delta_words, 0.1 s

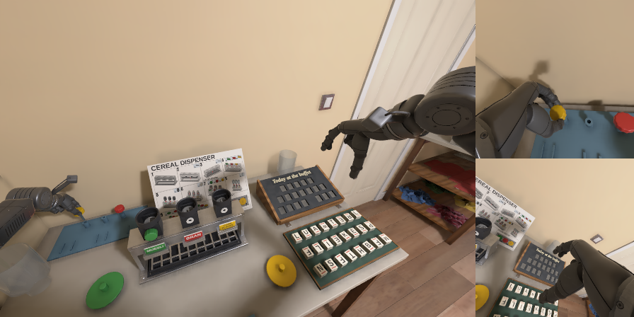R 258 238 374, -2 99 17, -24 -17 96, 89, tips 15 -6 125, 24 98 126, 6 99 126, -10 40 66, -22 39 59. L -657 562 490, 14 97 20, 77 2 -64, 26, tips 15 -25 124, 23 -65 125, 6 -67 125, -10 -41 58, -22 -41 53. Base. Head 8 32. Camera 678, 0 54 84, 100 0 0

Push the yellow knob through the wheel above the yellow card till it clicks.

R right 0 tipaway 0t500500500i500501500m500501500r500500500l500500500 L right 38 up 24 near 4 tipaway 1 cw 5 tipleft 6 close 15t503470489i498516495m500514494r500500499l500499498 B500500500
